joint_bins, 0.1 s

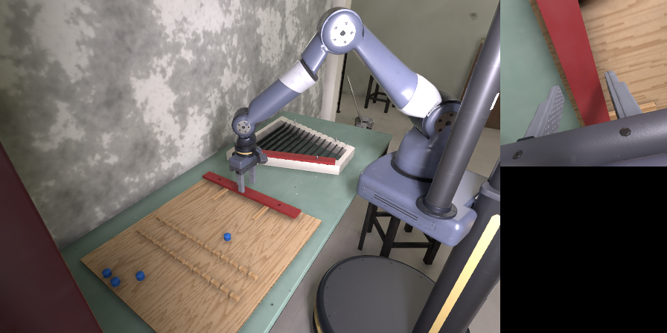R joints -50 58 72 0 50 33, 403 409 59, 0 0 -100, -30 95 0, 50. Torso joints 529. Base. Camera -247 852 615, 70 -49 -53, -59 -81 -3

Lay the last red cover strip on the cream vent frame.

128 131 128 128 125 128 116 128 128 128 128
